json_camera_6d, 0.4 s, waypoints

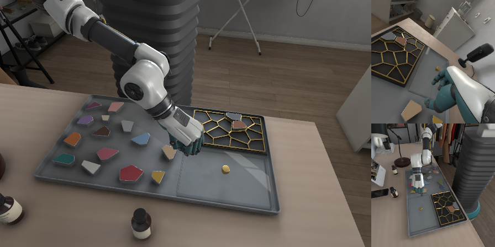R 0 66 611, -5 72 70, 96 23 -17, 25, tips 15 19 125, 15 74 126, 6 44 74, -10 40 67, -21 39 60. Base. Camera 544, 5 -71 -70
{"arm": {"position": [0.000, 0.066, 0.611], "rotation": [0.283, -0.658, 0.698, 0.958, 0.235, -0.166], "gripper": 0.025, "thumb": [0.015, 0.019, 0.125], "index": [0.015, 0.074, 0.126], "middle": [0.006, 0.044, 0.074], "ring": [-0.010, 0.040, 0.067], "little": [-0.021, 0.039, 0.060]}, "base": [0.000, 0.000, 0.000]}

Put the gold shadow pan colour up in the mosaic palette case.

{"arm": {"position": [-0.060, 0.110, 0.584], "rotation": [0.277, -0.659, 0.699, 0.959, 0.232, -0.162], "gripper": 0.025, "thumb": [0.015, 0.019, 0.125], "index": [0.015, 0.074, 0.126], "middle": [0.006, 0.044, 0.074], "ring": [-0.010, 0.040, 0.067], "little": [-0.021, 0.039, 0.060]}, "base": [0.000, 0.000, 0.000]}
